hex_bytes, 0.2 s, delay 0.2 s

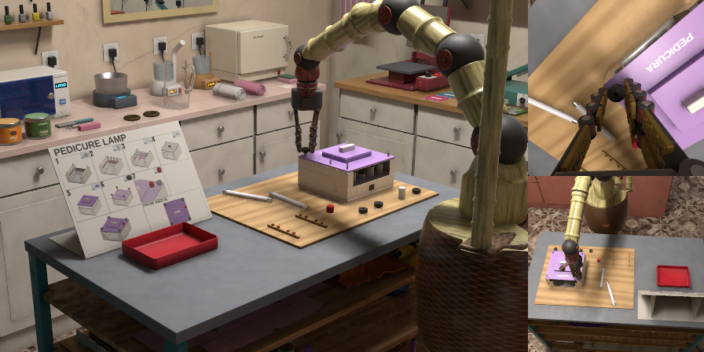R 130 695 2397, -1 100 0, 100 1 7, 25. Base. Camera 844, 0 31 95, 100 0 0

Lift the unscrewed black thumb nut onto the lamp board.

7FE6A481C8087ED90DDAB800800800
